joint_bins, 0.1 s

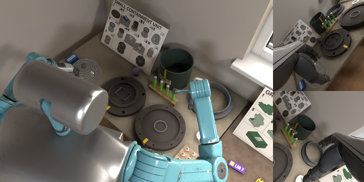R joints 32 40 -16 114 35 -91 27, 497 -301 1061, 0 0 -100, 100 0 0, 96, tips 15 -12 123, 21 106 124, 4 106 125. L joints 13 38 -5 108 54 -76 -20, 449 295 962, 0 0 -100, -80 60 0, 58, tips 15 -10 125, 21 -84 126, 4 -84 125. Torso joints 409. Base. Camera -212 -298 2050, 54 20 -82, 34 -94 0

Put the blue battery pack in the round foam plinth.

128 128 128 128 128 128 128 255 128 128 128 128 128 128 128 128 128 127 130 131 119 137 130 112 156 128 128 128 128 128 128 128 128 128 128 128 128 128
